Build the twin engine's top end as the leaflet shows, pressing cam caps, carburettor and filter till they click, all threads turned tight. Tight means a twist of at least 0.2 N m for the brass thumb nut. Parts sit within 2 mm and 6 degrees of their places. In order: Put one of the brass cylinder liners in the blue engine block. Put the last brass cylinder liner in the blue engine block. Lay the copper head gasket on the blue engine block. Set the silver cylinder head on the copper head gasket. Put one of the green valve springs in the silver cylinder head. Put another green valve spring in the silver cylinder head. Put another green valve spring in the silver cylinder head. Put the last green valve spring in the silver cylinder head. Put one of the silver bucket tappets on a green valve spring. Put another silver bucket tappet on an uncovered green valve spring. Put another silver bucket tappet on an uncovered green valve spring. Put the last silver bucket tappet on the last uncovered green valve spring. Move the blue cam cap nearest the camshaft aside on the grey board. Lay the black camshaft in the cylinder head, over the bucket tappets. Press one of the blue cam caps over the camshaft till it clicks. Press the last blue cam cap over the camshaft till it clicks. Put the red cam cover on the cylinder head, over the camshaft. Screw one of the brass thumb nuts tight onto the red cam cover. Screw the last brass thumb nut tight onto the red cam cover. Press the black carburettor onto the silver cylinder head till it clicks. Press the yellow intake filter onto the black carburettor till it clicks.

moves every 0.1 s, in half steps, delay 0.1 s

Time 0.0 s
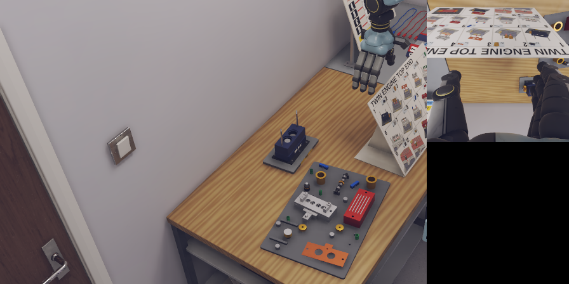C540 R603783655500600500432500426152t500408676i530590678m500590678r470590678e650647574

hold
Ri500503499r500503499
Ri500513494r500513494
Ri500520490r500520490
Ri500527483r500527483
Ri500521485r500521485
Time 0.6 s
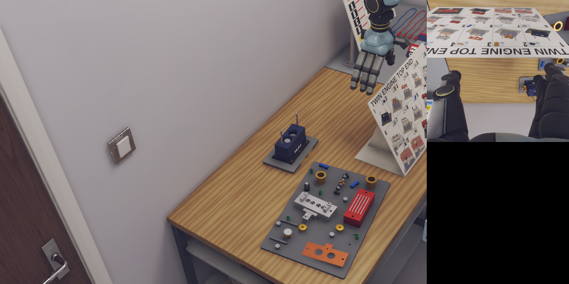C540 R603783655500600500432500426152t500408676i530606671m500590678r470606671e650647574

Ri500513490r500513490
Ri500507494r500507494
hold
hold
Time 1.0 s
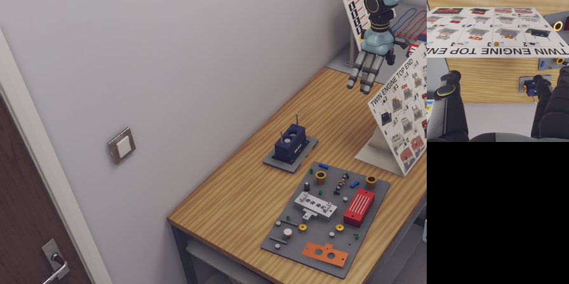C540 R603783655500600500432500426152t500407676i530624658m500590678r470624658e650647574

R498496497t500504500m500497500
R495490491t500507500m500493500
R484484472t500510500m500490500
R471482448500498500500t500510499m500490499
R453482421500496500500t500502501i500499501m500496501r500499501
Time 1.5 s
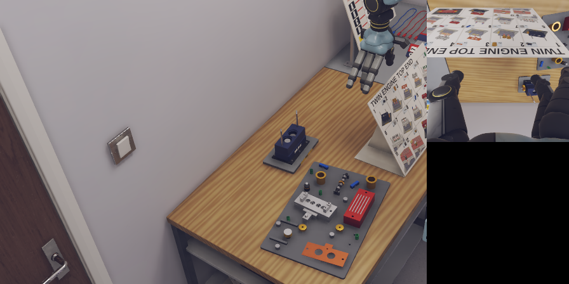C540 R602782653500600500432500426144t500415676i530625657m500582679r470625657e650646571

R443482401500494500500t500511503i500494505m500482504r500494505
R436484389500494500500t500499500i500501500m500498500r500501500
R434488386500492500500t500501498m500501498
R434490386498492501500t500500498
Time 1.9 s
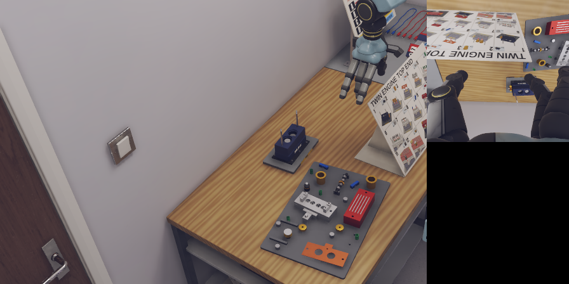C540 R591778634500600501435500424123t500422678i530622659m500569681r470622659e646640560

R435492388497494499500t500508501i500498502m500489501r500498502
R435492388497494499500t500519503i500493506m500471502r500493506
R435492388498492501500t500500499i500501500m500503499r500501500
R435494388498492501500m500514498
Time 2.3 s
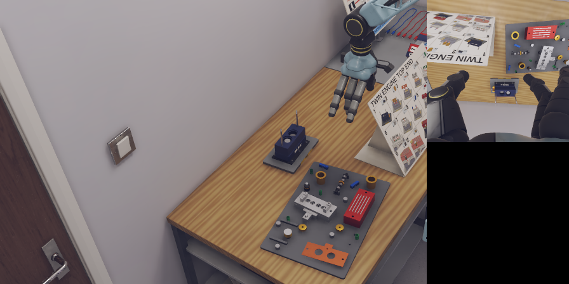C540 R577776612500600501439501421110t500428678i530622659m500562680r470622659e642636548

R435494388498492501500
R432496387498492501500
R434496386498492501500
R435496388498494501500t500499500
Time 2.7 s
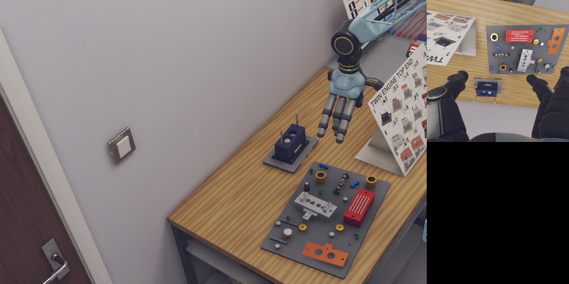C540 R564775589500600501443501418128t500423676i530624657m500575678r470624657e639633539

R435496388497494499500
R441498398498494501500
R450498415498494501500
R466500439498496501500
